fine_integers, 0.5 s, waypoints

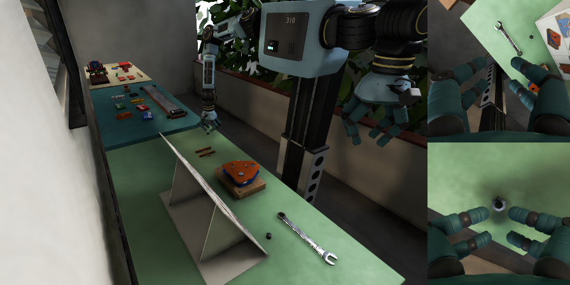R 212 -405 12, 0 1 -100, 60 -80 0, 20, tips 19 -18 109, 19 18 109, -19 18 109, -19 -17 109. L 261 428 383, 0 0 -100, 79 -61 0, 30, tips 19 23 131, 19 -23 131, -19 -23 131, -19 23 131. Base. Camera 746 645 620, -41 -76 -50, -88 48 -2
21206,-40475,1173,-29730,-9979,-21,1962,1864,-1787,10883,1857,1795,10884,-1857,1761,10917,-1857,-1725,10907,26087,42821,38279,-28150,-13899,-52,3015,1853,2316,13083,1857,-2319,13094,-1857,-2304,13094,-1857,2296,13075,0,0,0

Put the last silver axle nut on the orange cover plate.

21182,-40444,-183,-29747,-9993,-37,1989,1863,-1785,10888,1857,1765,10869,-1857,1736,10899,-1857,-1716,10914,26071,42826,38273,-28151,-13898,-49,2992,1853,2312,13085,1857,-2255,13093,-1857,-2307,13090,-1857,2229,13079,15,-1,-2
